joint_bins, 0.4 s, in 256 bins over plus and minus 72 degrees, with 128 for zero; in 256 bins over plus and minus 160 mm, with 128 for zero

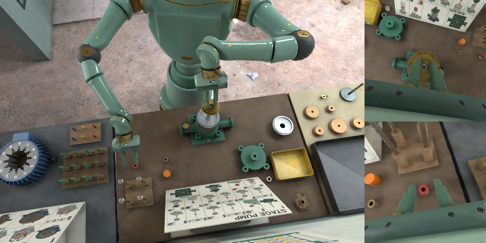R joints 91 30 -108 70 63 -36 -119, 721 -181 57, 68 18 -71, 27 -96 1, 38. L joints 119 34 -95 121 113 -115 -40, 495 137 275, 52 15 -84, 27 -96 0, 19. Torso joints 287. Base. Camera 885 91 1078, -35 -7 -93, -13 99 -2

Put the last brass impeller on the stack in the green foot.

128 128 128 128 128 128 128 87 125 128 127 129 124 129 129 1 128 128 128 128
